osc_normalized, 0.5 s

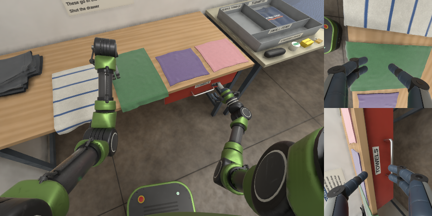R 649 -410 795, 83 21 -51, -49 -13 -86, 46, tips 0 -32 146, 12 31 147, -12 31 146. L 717 155 960, 13 4 -99, 96 25 14, 45, tips 0 32 145, 12 -31 146, -12 -30 147. Base. Head -8 58. Camera 102 -11 1545, 52 -7 -85, -14 -99 0

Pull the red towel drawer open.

[-0.001, 0.003, -0.283, 0.000, 0.000, 0.000, 0.27, 0.000, 0.000, 0.000, 0.000, 0.000, 0.000, 0.000, 0.000, 0.000, -0.005, -0.003, -0.282, 0.000, 0.000, 0.000, 0.27, 0.000, 0.000, 0.000, 0.000, 0.000, 0.000, 0.000, 0.000, 0.000, 0.000, 0.000, 0.000, 0.000, 0.000]
